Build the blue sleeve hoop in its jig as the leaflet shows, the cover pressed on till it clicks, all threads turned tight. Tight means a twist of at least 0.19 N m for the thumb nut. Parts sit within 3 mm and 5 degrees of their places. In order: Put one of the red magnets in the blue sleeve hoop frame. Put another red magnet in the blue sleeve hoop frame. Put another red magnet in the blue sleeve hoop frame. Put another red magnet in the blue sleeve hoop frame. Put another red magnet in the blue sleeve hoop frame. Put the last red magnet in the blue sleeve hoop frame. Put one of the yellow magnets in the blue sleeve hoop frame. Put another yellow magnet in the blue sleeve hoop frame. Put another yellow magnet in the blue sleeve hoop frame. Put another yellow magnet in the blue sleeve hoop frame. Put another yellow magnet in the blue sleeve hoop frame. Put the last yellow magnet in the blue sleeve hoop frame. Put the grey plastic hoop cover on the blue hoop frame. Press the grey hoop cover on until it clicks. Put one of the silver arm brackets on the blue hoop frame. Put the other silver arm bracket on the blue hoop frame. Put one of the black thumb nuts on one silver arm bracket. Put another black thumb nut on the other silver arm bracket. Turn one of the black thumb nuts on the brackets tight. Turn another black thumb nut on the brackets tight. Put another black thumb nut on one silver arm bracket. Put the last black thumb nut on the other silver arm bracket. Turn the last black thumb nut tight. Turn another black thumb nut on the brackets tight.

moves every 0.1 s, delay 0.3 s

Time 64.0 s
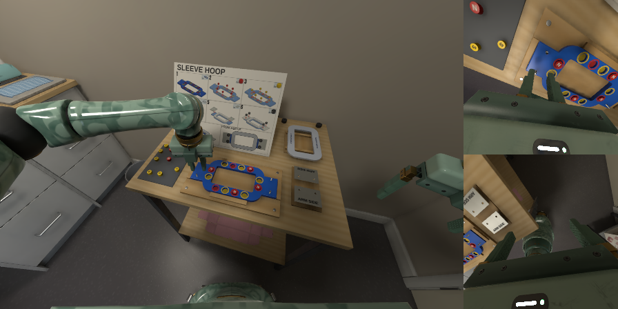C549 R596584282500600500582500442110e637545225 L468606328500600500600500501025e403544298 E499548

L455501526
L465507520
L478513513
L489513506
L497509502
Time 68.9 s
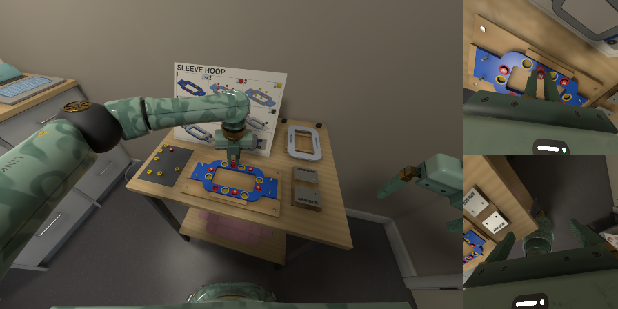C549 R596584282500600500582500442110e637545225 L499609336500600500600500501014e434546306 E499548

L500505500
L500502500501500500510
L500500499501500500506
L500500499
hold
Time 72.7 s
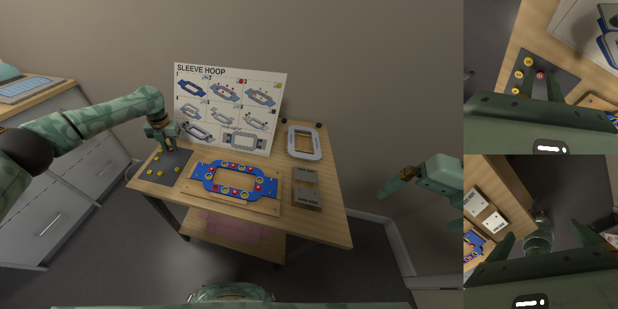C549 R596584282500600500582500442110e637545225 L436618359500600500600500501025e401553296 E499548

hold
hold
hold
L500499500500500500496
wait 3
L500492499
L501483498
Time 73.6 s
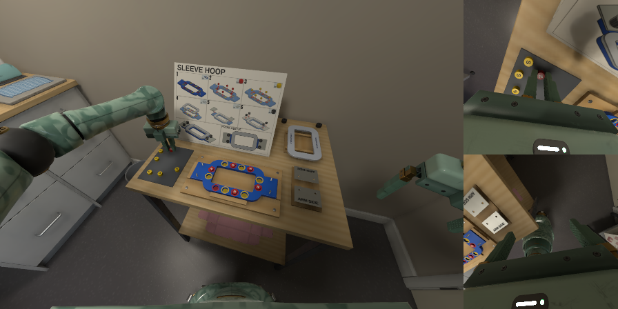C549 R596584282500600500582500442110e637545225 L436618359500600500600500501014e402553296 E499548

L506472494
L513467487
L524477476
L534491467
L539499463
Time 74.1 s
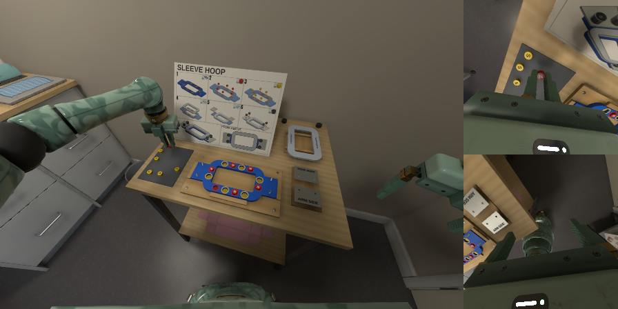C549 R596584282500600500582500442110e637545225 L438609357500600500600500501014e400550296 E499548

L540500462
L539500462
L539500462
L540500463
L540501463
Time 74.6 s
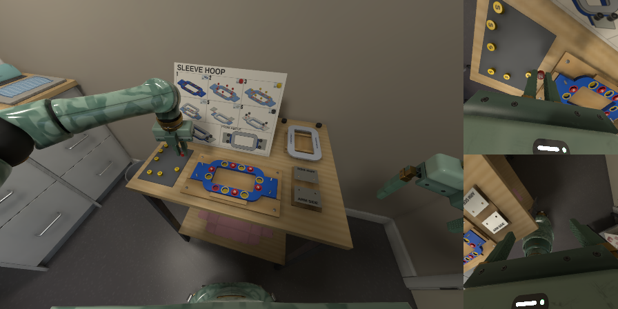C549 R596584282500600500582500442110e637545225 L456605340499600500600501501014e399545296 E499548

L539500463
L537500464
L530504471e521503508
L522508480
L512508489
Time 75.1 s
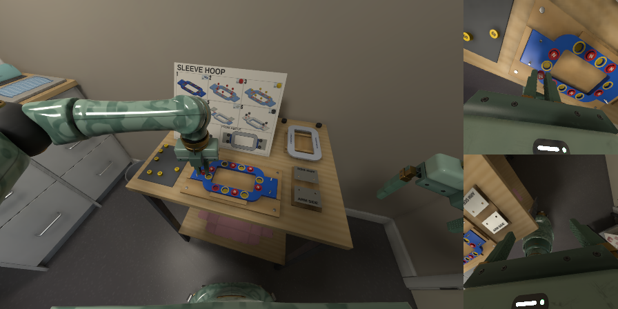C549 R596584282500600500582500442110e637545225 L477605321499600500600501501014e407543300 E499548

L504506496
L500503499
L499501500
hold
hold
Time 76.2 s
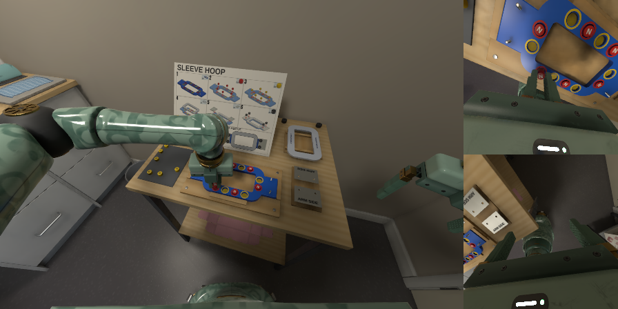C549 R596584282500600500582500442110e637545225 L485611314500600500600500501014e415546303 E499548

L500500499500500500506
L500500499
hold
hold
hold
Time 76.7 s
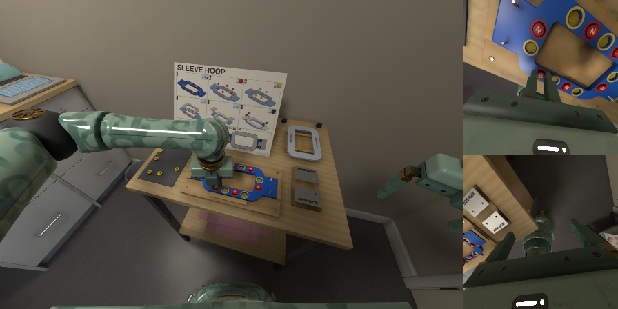C549 R596584282500600500582500442110e637545225 L485613314500600500600500501014e415548303 E499548

hold
hold
L499493500
L496486501
L486482507
L473483515500500500505
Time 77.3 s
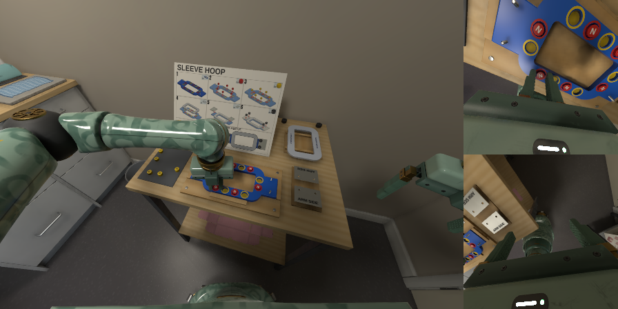C549 R596584282500600500582500442110e637545225 L485613314500600500600500501020e415548303 E499548

L463489520500500500500
L458495523
L456499524
L456500524e473506484
L457500523
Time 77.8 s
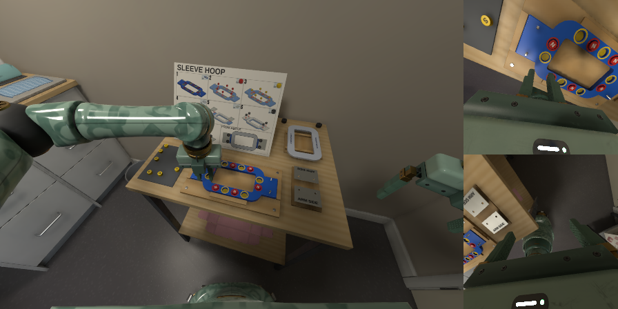C549 R596584282500600500582500442110e637545225 L475606319500600500600500501025e406543300 E499548

L460502521
L471508516
L483514509
L493513503
L498508501
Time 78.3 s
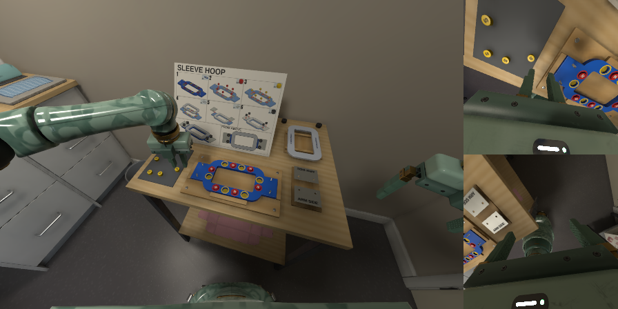C549 R596584282500600500582500442110e637545225 L452607332500600500600500501025e393546292 E499548

hold
hold
hold
L501506500
L501512500
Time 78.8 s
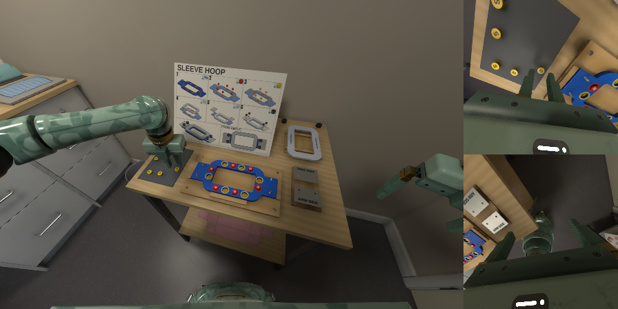C549 R596584282500600500582500442110e637545225 L447612334500600500600500501025e391549290 E499548

L500513500
L500511499
L500506499
L500502499
hold
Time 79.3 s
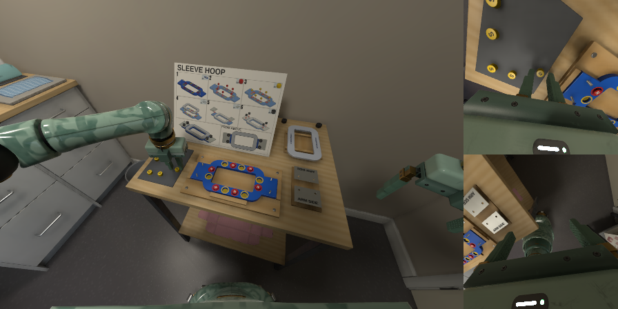C549 R596584282500600500582500442110e637545225 L448616334500600500600500501025e392551290 E499548

L500500500500500500486
hold
hold
hold
L500500499500500500495
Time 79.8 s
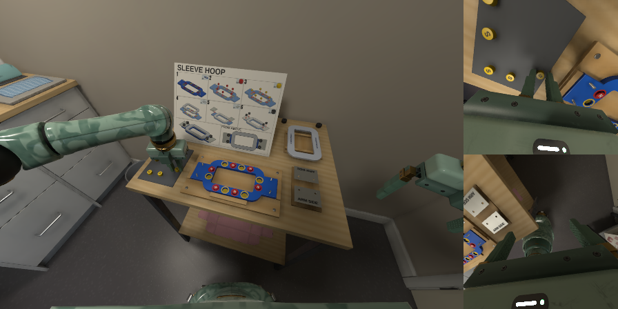C549 R596584282500600500582500442110e637545225 L448617334500600500600500501020e392552290 E499548

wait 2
L500493500
L501484500
L507473498
L516467496
L531476494
L545490492
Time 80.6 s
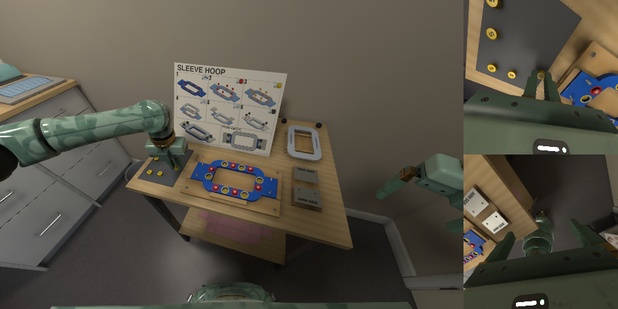C549 R596584282500600500582500442110e637545225 L448613334500600500600500501015e392550291 E499548

L551499491
L552500490
L551500490
L550499491
L551499491
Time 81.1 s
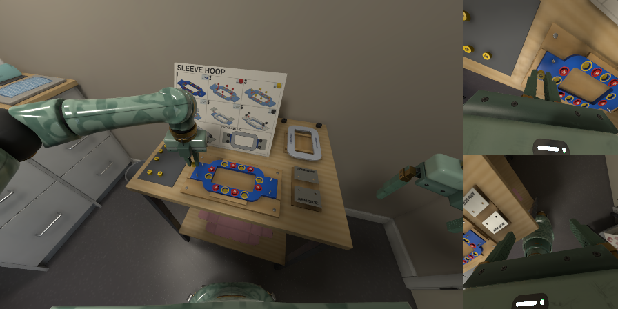C549 R596584282500600500582500442110e637545225 L468605330499600500600501501015e403544298 E499548

L551499490e543503510
L551500490
L550500490
L550499491
L547500491
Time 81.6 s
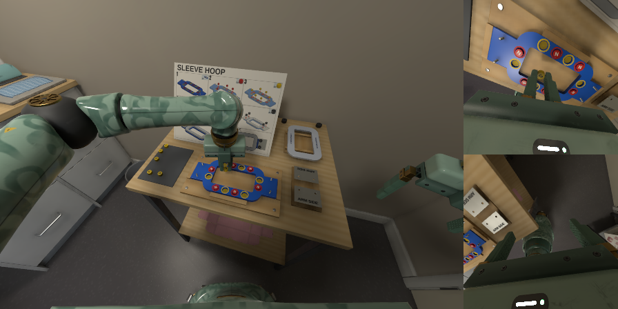C549 R596584282500600500582500442110e637545225 L496605326499600499600501501015e425543305 E499548

L538504493
L526508495
L513508498
L504506499
hold
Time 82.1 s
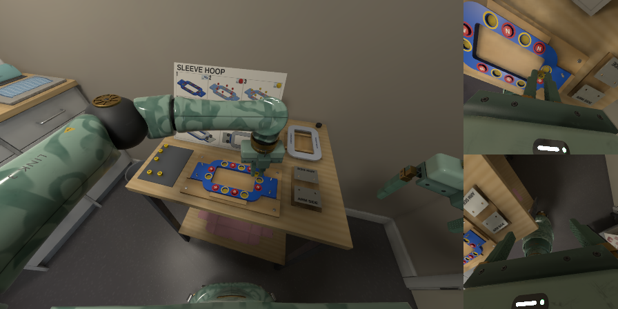C549 R596584282500600500582500442110e637545225 L519606321499600499600501501015e448543306 E499548

hold
hold
L499505500
L499510500
L499511500
L500508500
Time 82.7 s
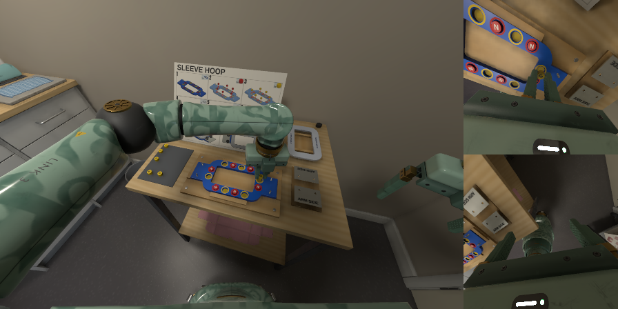C549 R596584282500600500582500442110e637545225 L522609321500600500600500501015e452545305 E499548

L500505500
L500502500501500500510
L500500500501500500506
L500500500500500500500
hold
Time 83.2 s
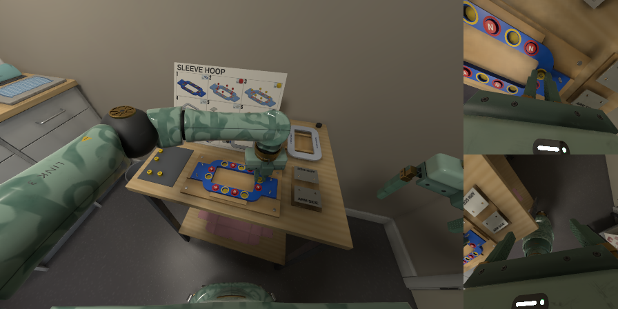C549 R596584282500600500582500442110e637545225 L521613321500600500600500501015e452548305 E499548

hold
hold
L498491499
L494483500
L479481502
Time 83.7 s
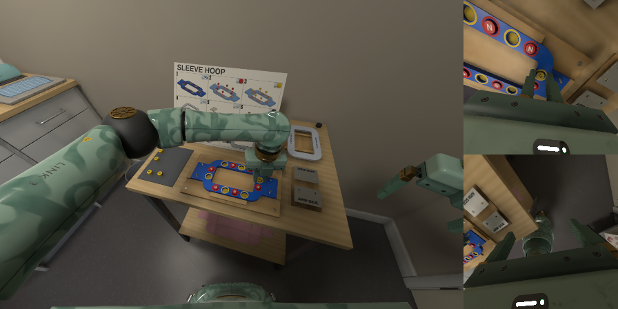C549 R596584282500600500582500442110e637545225 L521614321500600500600500501021e452549305 E499548

L461484503500500500504
L449491504
L444497505e447501499
L443500505
L442500505
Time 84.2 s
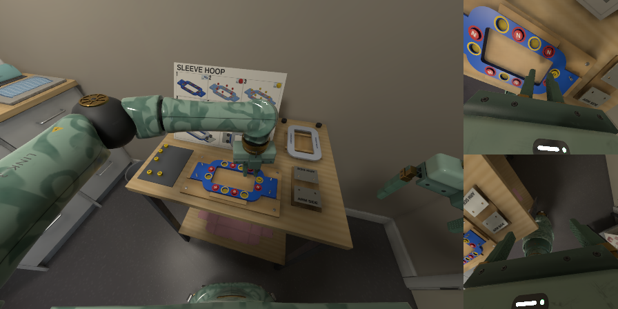C549 R596584282500600500582500442110e637545225 L510606322500600501600500501025e443544306 E499548

L442499505
L443500504
L442500505
L442500505
L443500505
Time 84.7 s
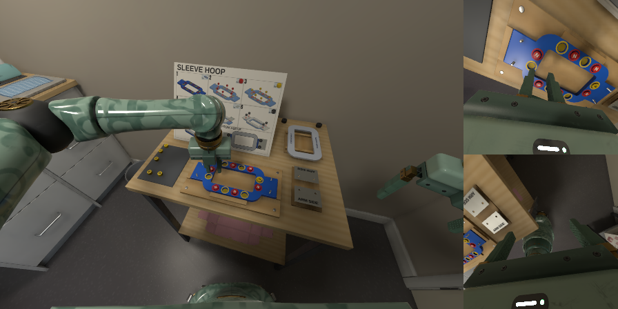C549 R596584282500600500582500442110e637545225 L480606325500600501600500501025e415543303 E499548

L443500505
L444500505e464505472
L446501505
L457507504
L470513502
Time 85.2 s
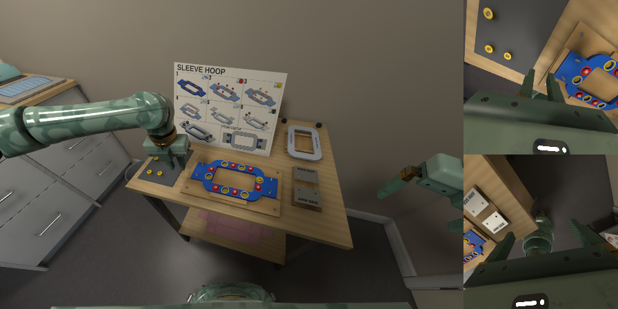C549 R596584282500600500582500442110e637545225 L450606328500600500600500501025e391544291 E499548

L485513501
L496509501
L500504500
hold
hold
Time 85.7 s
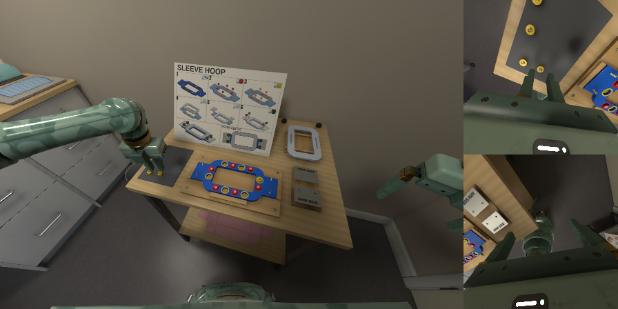C549 R596584282500600500582500442110e637545225 L434611329500600500600500501025e381547281 E499548

hold
L500506500
L500512500
L500514500
L500512500
L500507499
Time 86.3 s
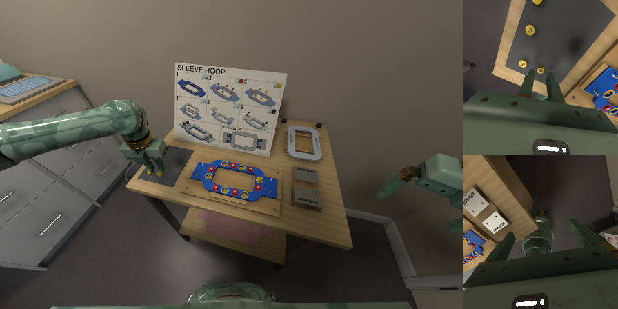C549 R596584282500600500582500442110e637545225 L433612329499600500600501501025e381548281 E499548

hold
hold
L500499500500500500486
hold
hold
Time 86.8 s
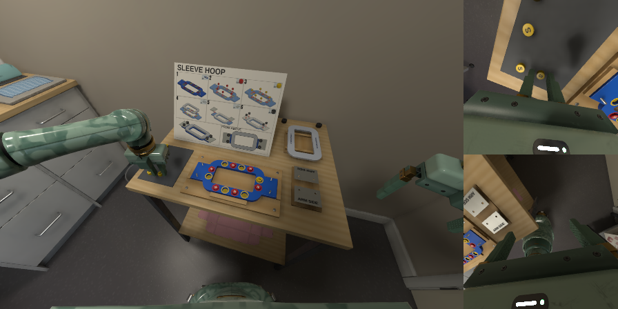C549 R596584282500600500582500442110e637545225 L433617329499600500600501501025e381551281 E499548

hold
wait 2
L500492500
L501483499
L508473497
L518468494
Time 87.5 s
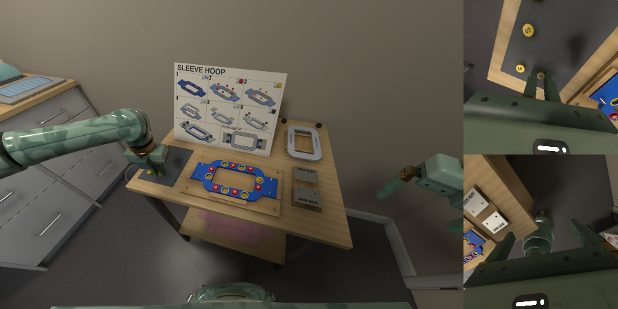C549 R596584282500600500582500442110e637545225 L433617329499600500600501501015e381551281 E499548

L533477490
L545491486
L550499484
L551500484
L551500484
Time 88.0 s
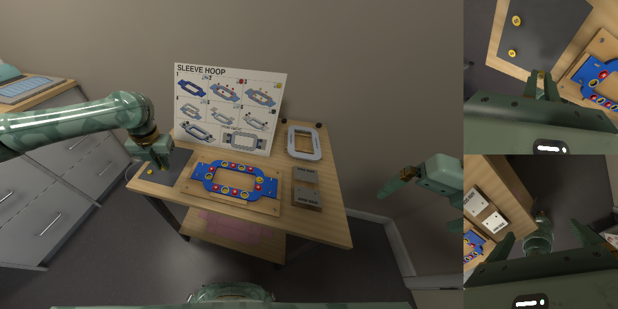C549 R596584282500600500582500442110e637545225 L444605327499600500600501501015e384545285 E499548

L551500484
L551499485
L550499485
L551500484
L551500484e545501514
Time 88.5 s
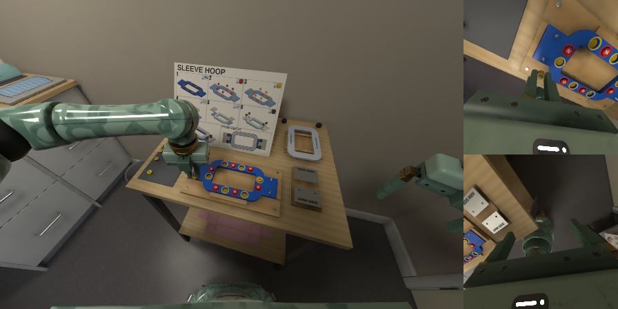C549 R596584282500600500582500442110e637545225 L471605318499600500600501501015e401543297 E499548

L550499485e545502511
L547500486
L539503488
L528507491
L514508495
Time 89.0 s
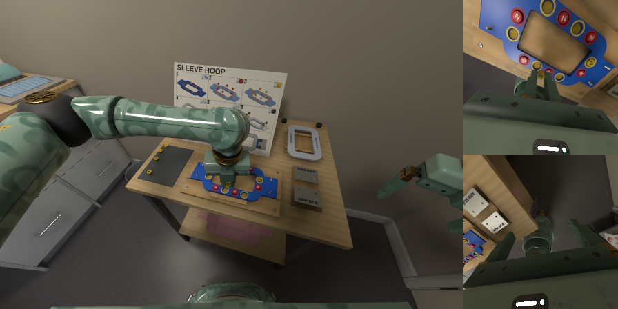C549 R596584282500600500582500442110e637545225 L498605310499600500600501501015e424542305 E499548

L504507498
hold
hold
L500499500
hold
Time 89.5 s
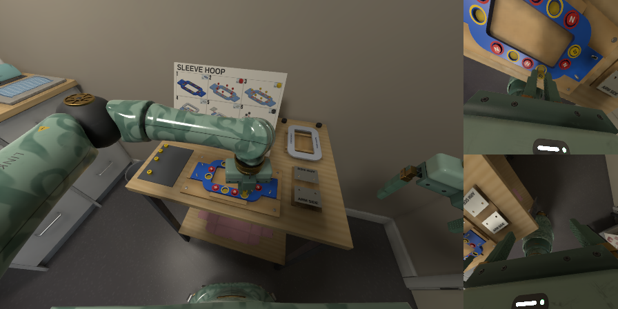C549 R596584282500600500582500442110e637545225 L508608307500600500600500501015e437543306 E499548

L500501500
L500505500
L501509500
L501510500
L500509500
hold
L500502500500500500510
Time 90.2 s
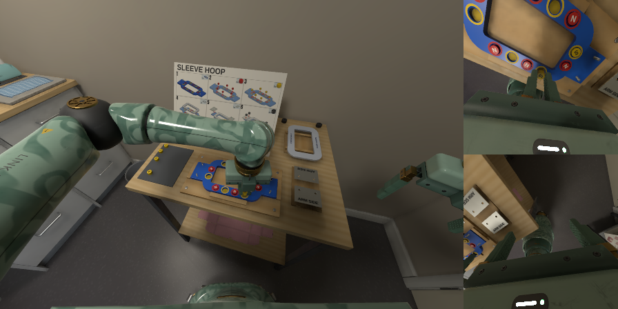C549 R596584282500600500582500442110e637545225 L508610308500600500600500501015e437545306 E499548

L500500500500500500506
hold
hold
hold
hold
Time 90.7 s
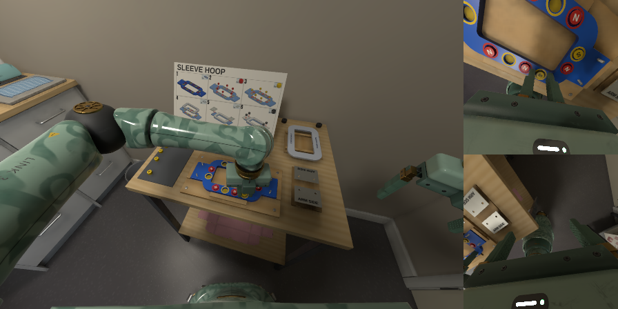C549 R596584282500600500582500442110e637545225 L508613308500600500600500501023e438547306 E499548

L498492500
L494484501
L479482505
L463485510500500500504e462493497
L451492513e452499493
L446497514e449501489
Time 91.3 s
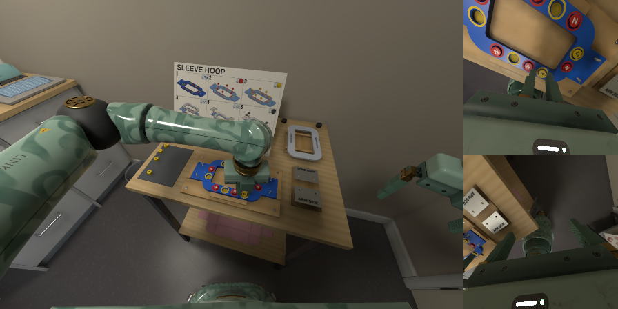C549 R596584282500600500582500442110e637545225 L506609308500600500600500501021e436544306 E499548

L446499515e450502486
L446500515
L446500515
L446500515
L445500514
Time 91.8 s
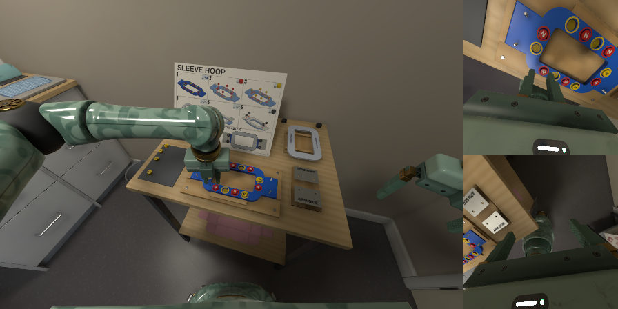C549 R596584282500600500582500442110e637545225 L480606316500600500600500501025e412543302 E499548

L445499514
L446499515
L446500515
L447500515
L448501515
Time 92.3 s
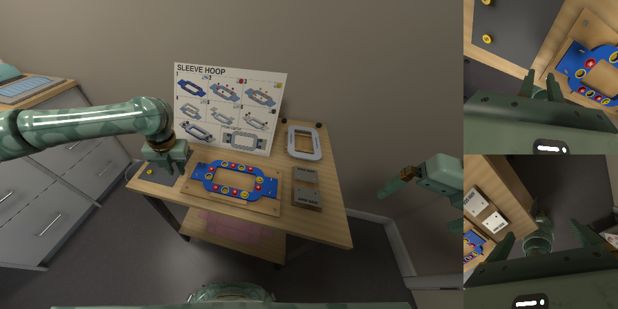C549 R596584282500600500582500442110e637545225 L451606323500600500600500501025e390544290 E499548

L459507511
L473513507
L487513504
L496509502
hold
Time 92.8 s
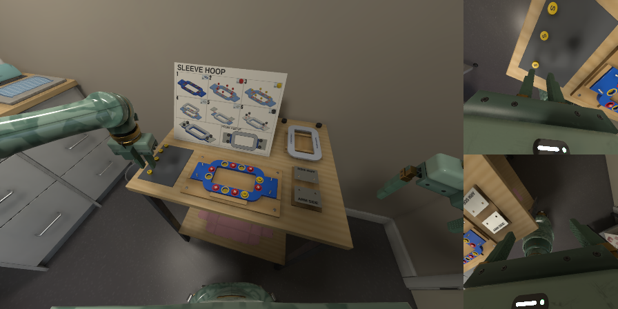C549 R596584282500600500582500442110e637545225 L426608330500600500600500501025e378545278 E499548

hold
hold
L501506499
L501512499
L500514499
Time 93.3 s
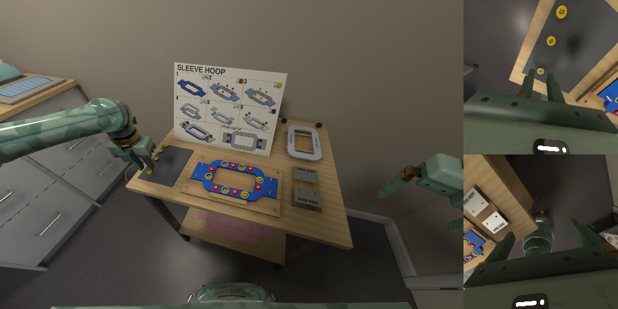C549 R596584282500600500582500442110e637545225 L424611331499600500600501501025e377547277 E499548

L500511499
L500506499
hold
L499500500
L499500500500500499486
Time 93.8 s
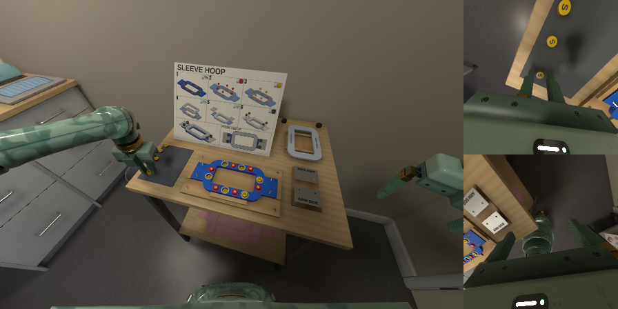C549 R596584282500600500582500442110e637545225 L424617331499600500600501501025e378550277 E499548

hold
hold
hold
hold
hold
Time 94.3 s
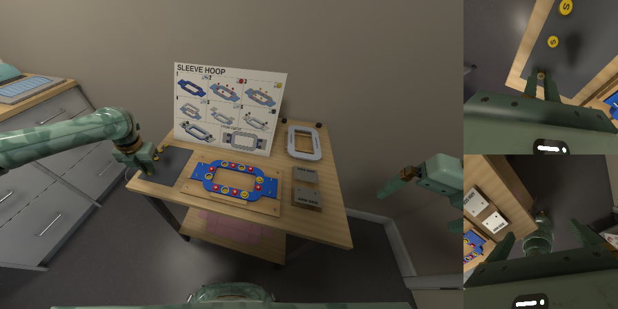C549 R596584282500600500582500442110e637545225 L424617331500600500600500501014e377550277 E499548

L500491500
L502482500
L511472500
L523468500
L538478501500500501500
L550492501
L555499502
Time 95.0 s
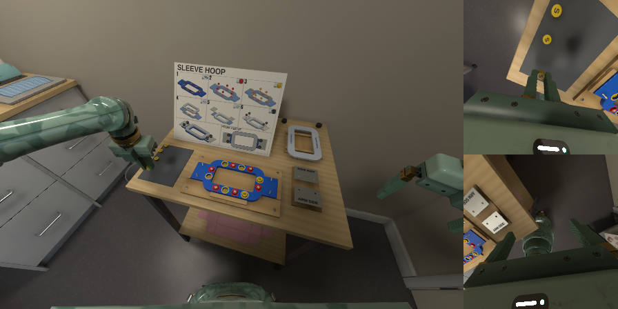C549 R596584282500600500582500442110e637545225 L427609331500600500600500501014e378547278 E499548

L556500502
L556500501
L556500501
L555499502
L555499502
